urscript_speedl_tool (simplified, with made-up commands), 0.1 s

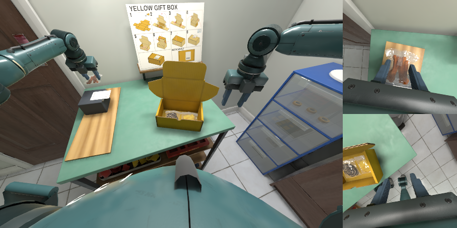R 234 293 332, 0 100 0, 99 0 -13, 50. L -428 321 572, -12 93 35, 98 6 19, 45. Base. Head 6 47. Camera 1216, 0 73 68, 100 0 0

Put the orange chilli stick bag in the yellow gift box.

right: speedl(in_tool([0.000, 0.000, 0.000, 0.00, 0.00, 0.00]), a=5)
right: rq_move(140)
left: speedl(in_tool([-0.159, 0.184, -0.076, -0.19, -0.01, 0.27]), a=5)
left: rq_move(151)
set_base([0.000, 0.000, 0.00])
set_head([0.00, 0.00])
